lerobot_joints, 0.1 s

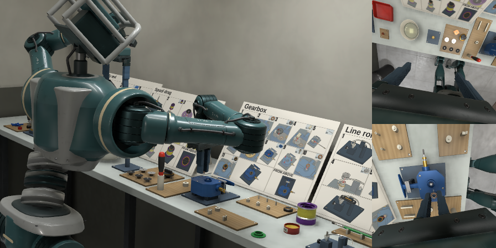R joints 84 33 -82 108 -94 95 -24, 420 -100 897, 1 1 -100, -99 -15 -1, 16. L joints 144 62 -106 113 -54 109 -126, 330 276 1131, 0 0 -100, 0 -100 0, 110. Torso joints 327. Base. Camera -811 -1435 1416, 64 74 -20, 76 -64 5
{"right_j1.pos": 83.8, "right_j2.pos": 33.5, "right_j3.pos": -82.0, "right_j4.pos": 108.4, "right_j5.pos": -94.0, "right_j6.pos": 95.4, "right_j7.pos": -24.5, "right_grip.pos": 14, "left_j1.pos": 143.8, "left_j2.pos": 61.6, "left_j3.pos": -106.5, "left_j4.pos": 113.0, "left_j5.pos": -54.2, "left_j6.pos": 108.7, "left_j7.pos": -126.2, "left_grip.pos": 100, "t1.pos": 327.2, "forward.pos": 0.0, "left.pos": 0.0, "turn_left.pos": 0.0}

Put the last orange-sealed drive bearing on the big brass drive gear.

{"right_j1.pos": 83.6, "right_j2.pos": 35.8, "right_j3.pos": -81.8, "right_j4.pos": 108.6, "right_j5.pos": -94.1, "right_j6.pos": 95.6, "right_j7.pos": -21.5, "right_grip.pos": 9, "left_j1.pos": 143.8, "left_j2.pos": 61.6, "left_j3.pos": -106.5, "left_j4.pos": 113.0, "left_j5.pos": -54.2, "left_j6.pos": 108.8, "left_j7.pos": -126.2, "left_grip.pos": 100, "t1.pos": 327.2, "forward.pos": 0.0, "left.pos": 0.0, "turn_left.pos": 0.0}
